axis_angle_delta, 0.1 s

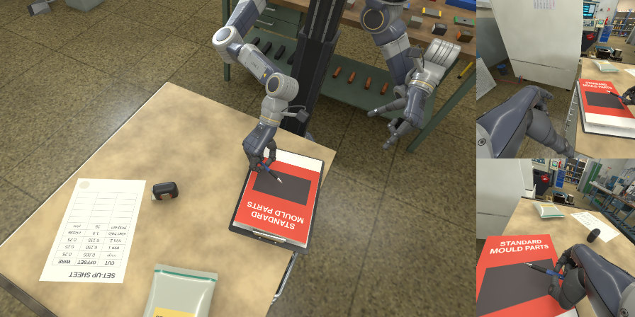R 670 98 64, 15 34 -93, 91 -42 0, 0, tips 18 36 106, 19 55 108, 6 44 67, -10 42 59, -21 41 54. L 458 342 167, 34 -51 -79, -83 -56 0, 72, tips 16 12 123, 15 -105 124, 6 -44 75, -10 -40 67, -21 -39 59. Camera 1102 230 778, -50 -25 -83, -48 88 2

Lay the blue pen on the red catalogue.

right position: 1.3 4.4 -0.7; rotation: 0.26 -0.94 -0.21 0.3; gripper: 0.1; thumb: 0.1 0.4 -0.1; index: 0.1 -0.4 -0.2; middle: 0.0 0.1 -0.2; ring: 0.0 0.1 -0.1; little: 0.0 0.0 0.0
left thumb: 0.1 0.0 0.0; index: 0.0 0.0 0.0; ring: 0.0 0.0 -0.1; little: 0.0 0.0 0.1
